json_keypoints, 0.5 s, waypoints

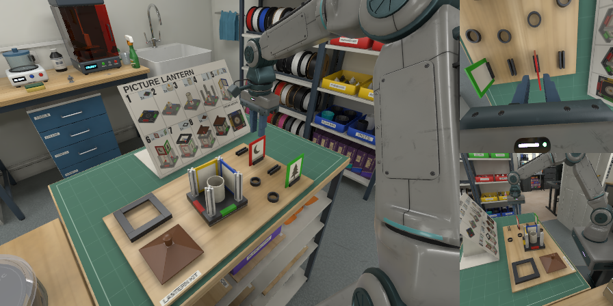R 593 -104 132, 0 0 -100, 97 24 1, 24. Camera 49 236 492, 75 -34 -57, -43 -90 -2
{"arm": {"points": [592.3, -104.5, 252.2, 571.6, -109.3, 132.1, 614.2, -98.9, 132.3]}}

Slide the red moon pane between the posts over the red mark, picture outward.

{"arm": {"points": [595.3, -108.9, 237.3, 575.4, -115.6, 117.1, 617.1, -102.1, 117.5]}}
